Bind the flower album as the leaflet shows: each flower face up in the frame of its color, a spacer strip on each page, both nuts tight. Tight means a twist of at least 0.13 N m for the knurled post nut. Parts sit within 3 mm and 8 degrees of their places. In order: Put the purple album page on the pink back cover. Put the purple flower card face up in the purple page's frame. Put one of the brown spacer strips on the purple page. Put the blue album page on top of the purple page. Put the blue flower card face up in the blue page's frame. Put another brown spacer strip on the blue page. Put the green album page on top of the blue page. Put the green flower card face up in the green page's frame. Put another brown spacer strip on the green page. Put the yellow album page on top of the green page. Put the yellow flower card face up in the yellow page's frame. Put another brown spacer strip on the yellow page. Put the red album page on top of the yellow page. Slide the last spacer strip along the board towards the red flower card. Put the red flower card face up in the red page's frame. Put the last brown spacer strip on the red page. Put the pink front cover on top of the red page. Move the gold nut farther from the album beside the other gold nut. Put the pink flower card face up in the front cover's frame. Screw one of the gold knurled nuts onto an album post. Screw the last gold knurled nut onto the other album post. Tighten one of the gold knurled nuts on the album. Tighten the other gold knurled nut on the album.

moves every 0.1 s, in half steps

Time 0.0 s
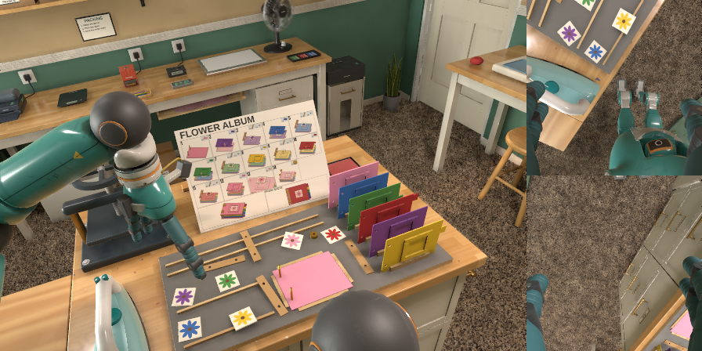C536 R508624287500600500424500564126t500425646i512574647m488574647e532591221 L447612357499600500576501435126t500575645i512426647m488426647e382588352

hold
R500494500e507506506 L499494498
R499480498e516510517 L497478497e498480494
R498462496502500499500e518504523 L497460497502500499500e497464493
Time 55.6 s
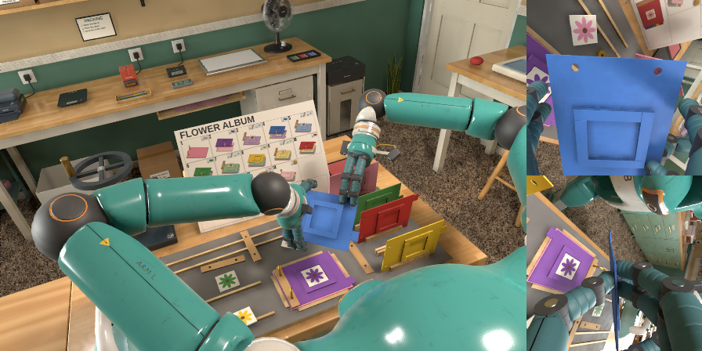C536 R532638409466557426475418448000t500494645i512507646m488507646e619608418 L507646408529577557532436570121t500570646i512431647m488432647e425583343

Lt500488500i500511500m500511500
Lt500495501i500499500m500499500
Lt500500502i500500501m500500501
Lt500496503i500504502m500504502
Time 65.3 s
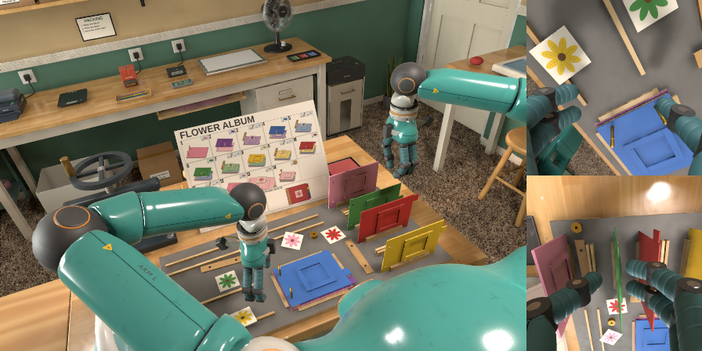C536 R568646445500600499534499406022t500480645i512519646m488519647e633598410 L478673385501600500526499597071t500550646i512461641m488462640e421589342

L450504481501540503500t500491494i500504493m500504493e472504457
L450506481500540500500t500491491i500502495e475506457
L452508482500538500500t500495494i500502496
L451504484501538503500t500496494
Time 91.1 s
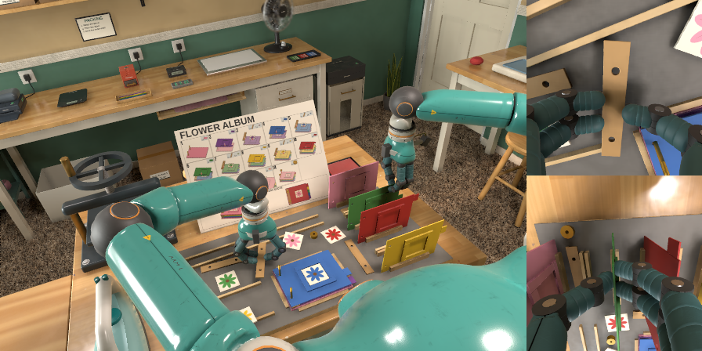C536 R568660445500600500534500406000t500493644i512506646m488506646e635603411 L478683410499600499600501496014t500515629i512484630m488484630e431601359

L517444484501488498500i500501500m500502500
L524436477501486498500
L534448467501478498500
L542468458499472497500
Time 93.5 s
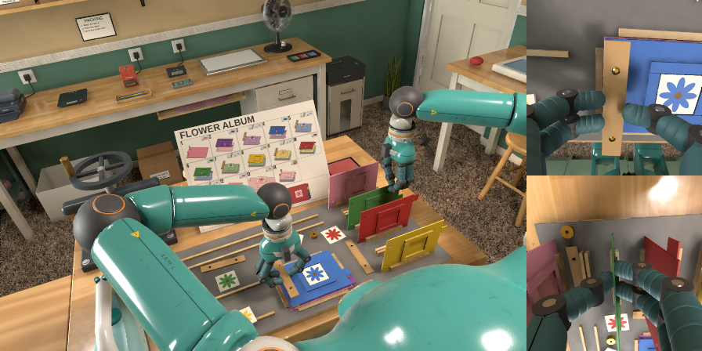C536 R568659445500600500534500406000t500493644i512506646m488506646e635603411 L492677390503600501594497534014t500516630i512484631m488484630e429594354

L500514500
L500518500
L500522500
L500522500
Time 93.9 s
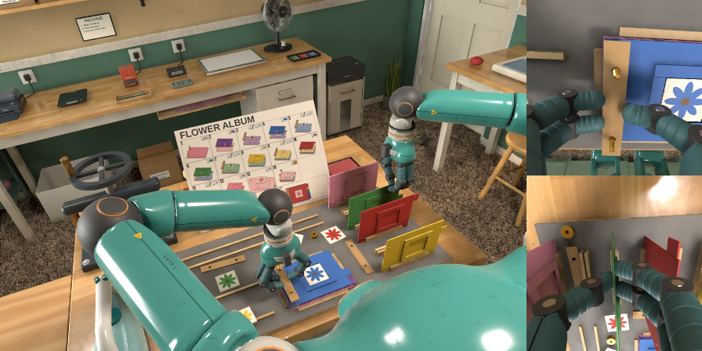C536 R568659445500600500534500406000t500493644i512506646m488506646e635603411 L492681390503600501594497534014t500516630i512484631m488484630e430596355

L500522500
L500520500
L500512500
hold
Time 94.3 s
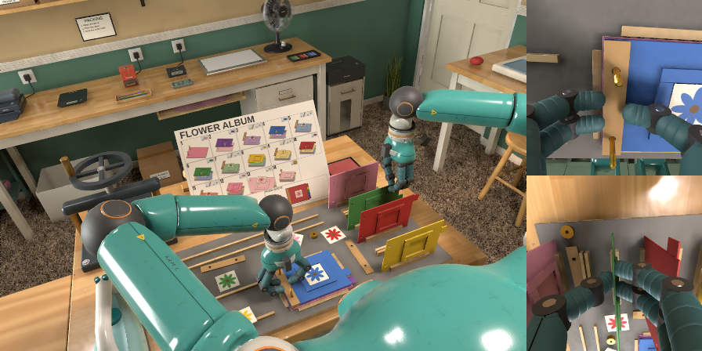C536 R568659445500600500534500406000t500493644i512506646m488506646e635603411 L492684390503600501594497534014t500516630i512484630m488485630e430598356

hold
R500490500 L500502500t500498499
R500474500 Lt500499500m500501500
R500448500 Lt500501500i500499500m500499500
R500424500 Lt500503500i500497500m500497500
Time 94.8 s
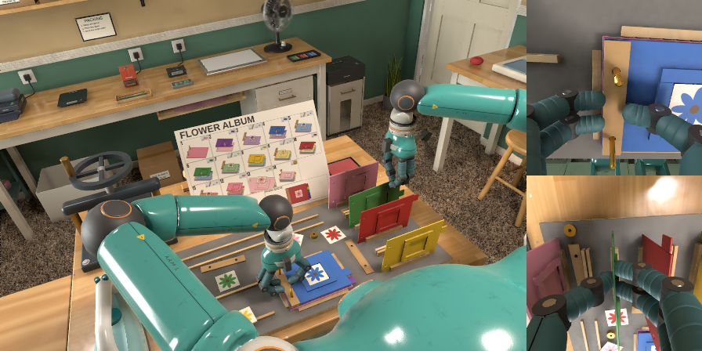C536 R568654445500600500534500406000t500493644i512506646m488506646e635601411 L492684390503600501594497534014t500516630i512484630m488485630e430598356

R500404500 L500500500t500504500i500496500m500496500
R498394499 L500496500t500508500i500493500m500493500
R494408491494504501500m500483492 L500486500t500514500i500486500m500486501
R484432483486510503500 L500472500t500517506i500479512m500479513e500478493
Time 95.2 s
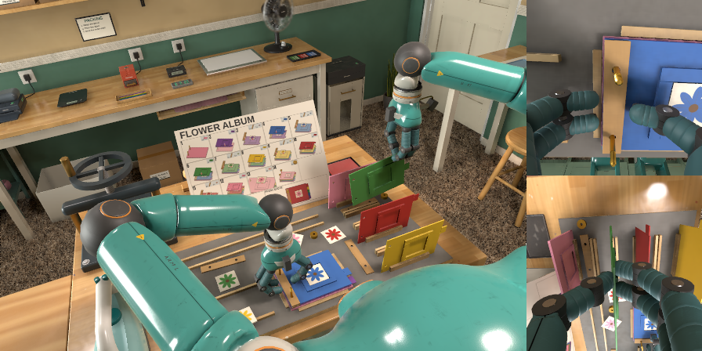C536 R568635445499600500534500406000t500493644i512506646m488506646e632594410 L492684390503600501594497534026t500522630i512479630m488479630e430598356

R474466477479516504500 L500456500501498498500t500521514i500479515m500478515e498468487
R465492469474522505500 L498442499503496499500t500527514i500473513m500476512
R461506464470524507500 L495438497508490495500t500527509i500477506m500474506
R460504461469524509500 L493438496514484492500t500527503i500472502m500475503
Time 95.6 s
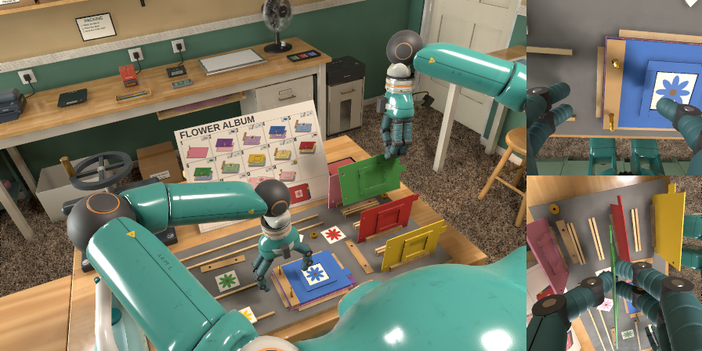C536 R561629438494598481519483403000t500493644i512506646m488506646e626594413 L492672390505600504593494537091t500555645i512446647m488447646e428590352

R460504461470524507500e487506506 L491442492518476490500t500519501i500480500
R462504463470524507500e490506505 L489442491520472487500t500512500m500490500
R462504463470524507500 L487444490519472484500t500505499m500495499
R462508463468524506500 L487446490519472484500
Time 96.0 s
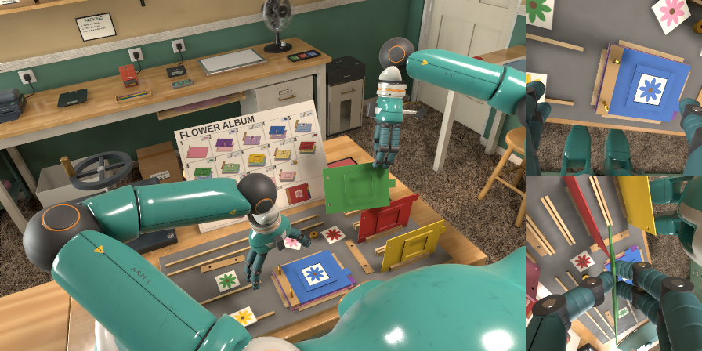C536 R552630429484591462503462408000t500493644i512506646m488506646e624595414 L490660388512597520583479552126t500574646i512426646m488428647e421585339

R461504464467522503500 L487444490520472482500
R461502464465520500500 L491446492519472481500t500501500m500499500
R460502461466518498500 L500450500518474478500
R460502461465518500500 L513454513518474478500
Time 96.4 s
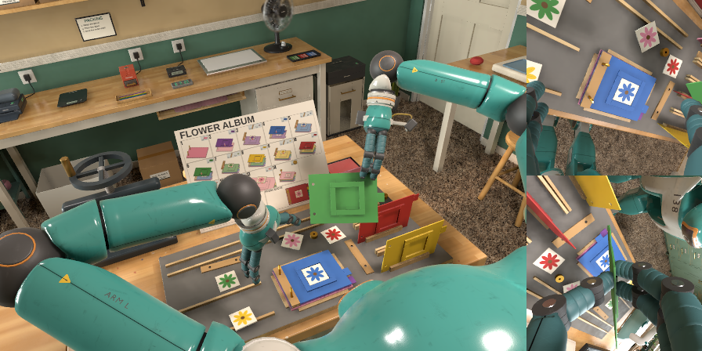C536 R543630420477579444490441420000t500493644i512506646m488506646e620599416 L489648388519591537566460564126t500575645i512426646m488426647e416583326

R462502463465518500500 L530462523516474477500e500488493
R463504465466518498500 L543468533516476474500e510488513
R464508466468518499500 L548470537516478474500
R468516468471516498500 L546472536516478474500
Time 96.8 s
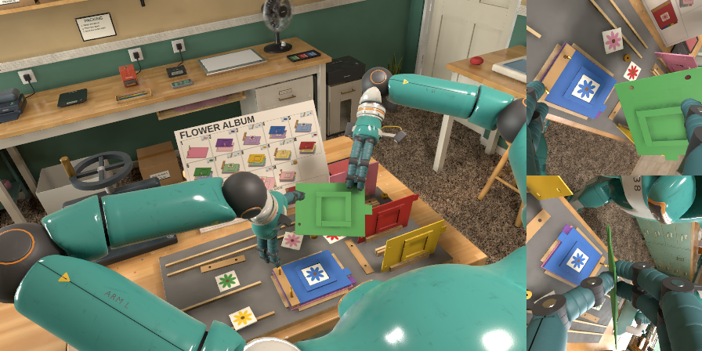C536 R536630413470566431480425437000t500493644i512506646m488506646e618604418 L495641393525583550548444568126t500575646i512426646m488426647e417581328

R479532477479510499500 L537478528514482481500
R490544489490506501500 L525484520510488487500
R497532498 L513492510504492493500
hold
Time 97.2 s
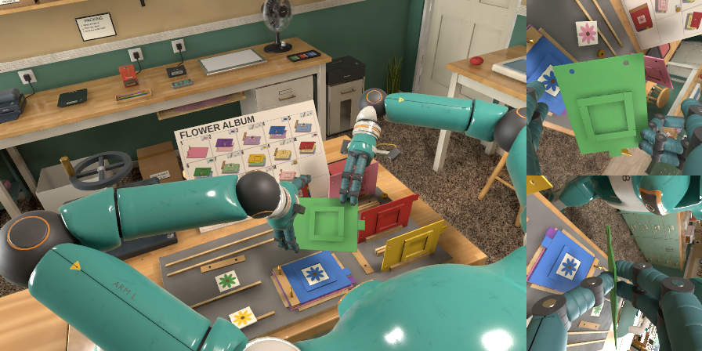C536 R532637409465557426476418448000t500493644i512506646m488506646e619609418 L503636399528575560532433567126t500575646i512426646m488426647e419581332

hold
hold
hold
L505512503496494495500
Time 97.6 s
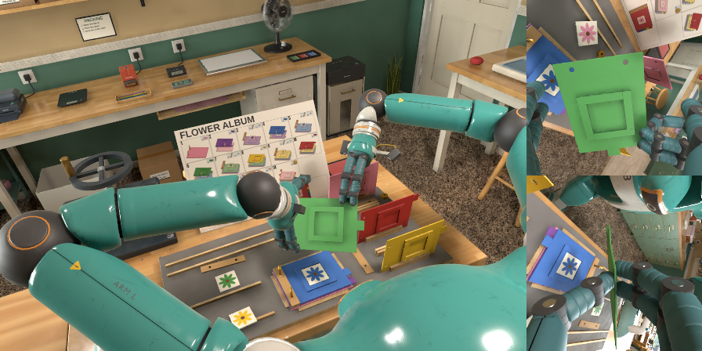C536 R532638409465557426476418448000t500493644i512506646m488506646e619609418 L503636399528574561531433568126t500575646i512426646m488426647e419581332

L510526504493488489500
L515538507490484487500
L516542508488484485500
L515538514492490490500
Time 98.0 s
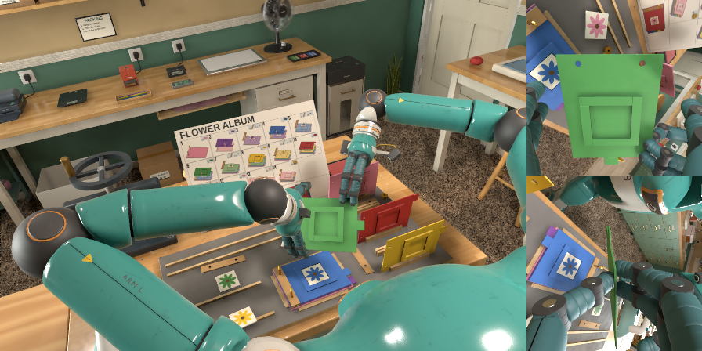C536 R532638409465557426476418448000t500493644i512506646m488506646e619609418 L505644400529576558518436575126t500575646i512426646m488426647e421585339

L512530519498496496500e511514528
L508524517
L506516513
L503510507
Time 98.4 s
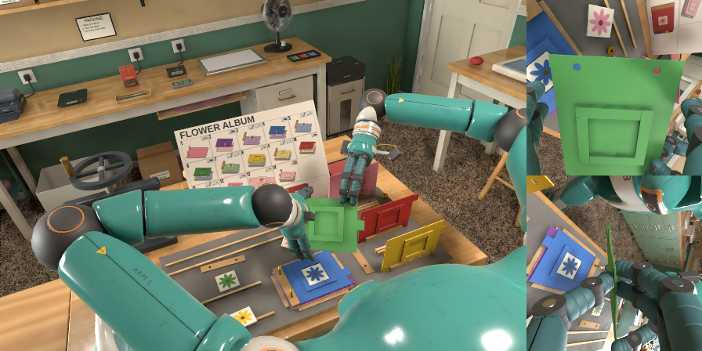C536 R532638409465557426476418448000t500493644i512506646m488506646e619609418 L508649404529576558515437576126t500575646i512426646m488426647e422588343

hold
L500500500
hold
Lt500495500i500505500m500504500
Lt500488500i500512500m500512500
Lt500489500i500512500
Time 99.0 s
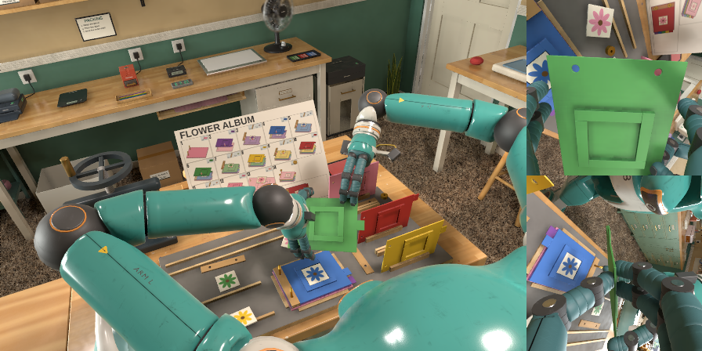C536 R532638409465557426476418448000t500493644i512506646m488506646e619609418 L508649404529576558515437576121t500570646i512432647m488431647e423588344

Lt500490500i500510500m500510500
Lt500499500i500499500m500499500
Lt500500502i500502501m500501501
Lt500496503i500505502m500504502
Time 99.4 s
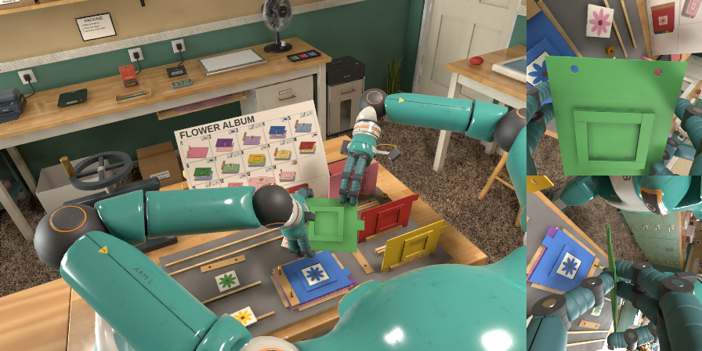C536 R532638409465557426476418448000t500493644i512506646m488506646e619609418 L508649404529576558515437576114t500566646i512435646m488435647e423588344

Lt500493503i500508502m500507502
Li500506501m500505501
Lt500491501i500508501m500506501
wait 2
Li500507501
Rt500516491i500488494m500486493
Rt500505497i500496498m500495498
Rt500499500i500501500m500501500
Rt500498500i500502500m500502500
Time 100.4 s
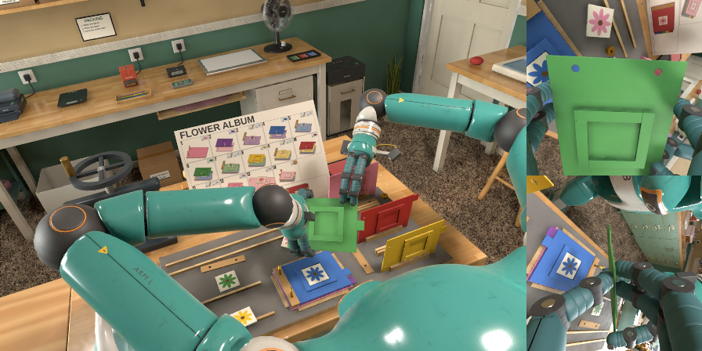C536 R532638409465557426476418448000t500491645i512508646m488507646e619609418 L508649404529576558515437576111t500566646i512437647m488437648e423588344

Rt500497500i500503500m500503500
Rt500496500i500504500m500504500
Rt500490500i500509500m500510500
Ri500509500
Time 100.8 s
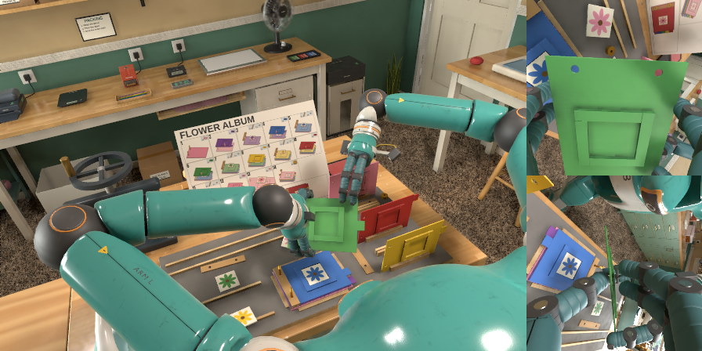C536 R532638409465557426476418448012t500484645i512514646m488514646e619609418 L508649404529576558515437576111t500566646i512438647m488437648e423588344

Rm500507500
Rt500497501
R502500501
R505494508
